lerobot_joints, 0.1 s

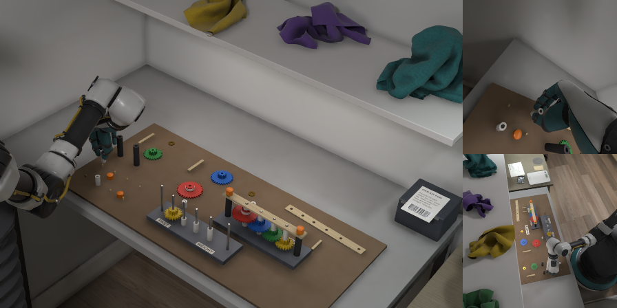R joints 40 -13 76 21 -94 -58, 573 -30 58, 0 0 -100, 36 93 0, 6, tips 16 37 124, 21 57 125, 4 58 125, -13 52 122, -28 54 109. Torso joints 308. Base. Camera -702 -1038 1263, 72 36 -60, 48 -88 5
{"j1.pos": 39.8, "j2.pos": -13.5, "j3.pos": 76.5, "j4.pos": 21.4, "j5.pos": -94.5, "j6.pos": -57.6, "grip.pos": 6, "thumb_x.pos": 15.6, "thumb_y.pos": 36.8, "thumb_z.pos": 124.1, "index_x.pos": 21.3, "index_y.pos": 57.0, "index_z.pos": 125.1, "middle_x.pos": 3.9, "middle_y.pos": 57.7, "middle_z.pos": 125.3, "ring_x.pos": -12.5, "ring_y.pos": 51.8, "ring_z.pos": 121.9, "little_x.pos": -27.7, "little_y.pos": 54.1, "little_z.pos": 108.8, "t1.pos": 307.6, "forward.pos": 0.0, "left.pos": 0.0, "turn_left.pos": 0.0}

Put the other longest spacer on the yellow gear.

{"j1.pos": 38.5, "j2.pos": -12.0, "j3.pos": 83.3, "j4.pos": 21.8, "j5.pos": -98.1, "j6.pos": -53.3, "grip.pos": 0, "thumb_x.pos": 15.6, "thumb_y.pos": 41.0, "thumb_z.pos": 122.5, "index_x.pos": 21.1, "index_y.pos": 55.8, "index_z.pos": 125.2, "middle_x.pos": 4.0, "middle_y.pos": 55.8, "middle_z.pos": 124.5, "ring_x.pos": -12.6, "ring_y.pos": 51.8, "ring_z.pos": 121.9, "little_x.pos": -27.6, "little_y.pos": 54.9, "little_z.pos": 108.8, "t1.pos": 307.6, "forward.pos": 0.1, "left.pos": 0.0, "turn_left.pos": 0.0}
